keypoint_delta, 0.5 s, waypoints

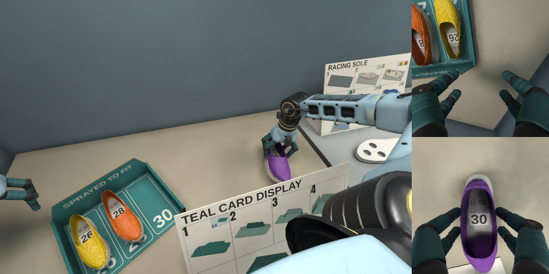R 268 596 470, 0 100 0, 100 0 -1, 52, tips 19 -37 131, 19 31 131, -19 38 131, -19 -43 131. L -460 470 191, 0 100 0, -82 0 -57, 68, tips 19 42 130, 19 -42 131, -19 -42 131, -19 42 131. Base. Head -33 48. Camera 651, 0 74 67, 100 0 0

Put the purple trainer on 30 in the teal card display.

R501470500518499500480499500t500524495i500466488m500464490r500536492 L500500500503500502496500497t500500500i500499500m500500500r500501500 B500500500 E501500
